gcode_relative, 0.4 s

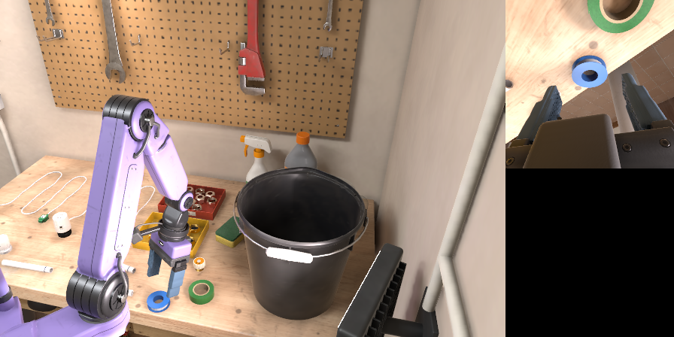R 283 162 64, -30 -6 -95, 19 -98 0, 76. Camera 98 -539 796, 45 73 -52, 85 -52 0

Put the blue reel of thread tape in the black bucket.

G91 G1 X-3.3 Y-0.8 Z-9.4 A-0.1 B0.2 C-0.1 S76.0
